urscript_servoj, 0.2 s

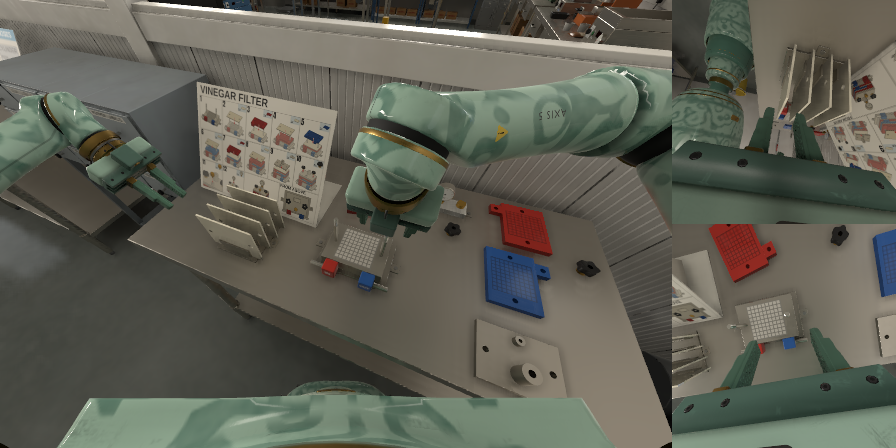R joints 104 24 -87 129 -144 129 79, 378 -85 210, 32 -13 -94, -37 -93 0, 66. L joints 79 57 -69 65 -102 127 -147, 487 352 162, -26 -66 -70, 93 -37 1, 26. Torso joints 331. Base. Head 0 52. Camera 143 0 510, 61 0 -79, 0 -100 0
servoj([1.8154, 0.4250, -1.5132, 2.2559, -2.5122, 2.2492, 1.3742]) # right
rq_move(102) # right
servoj([1.3802, 0.9976, -1.2062, 1.1273, -1.7811, 2.2193, -2.5581]) # left
rq_move(194) # left
set_torso([0.331])
set_base([0.000, 0.000, 0.0000])
set_head([-0.0011, 0.9090])

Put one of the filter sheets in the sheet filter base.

servoj([1.3274, 0.9834, -1.1920, 1.1607, -1.7651, 2.1579, -2.5089]) # left
set_base([0.000, 0.000, 0.0004])
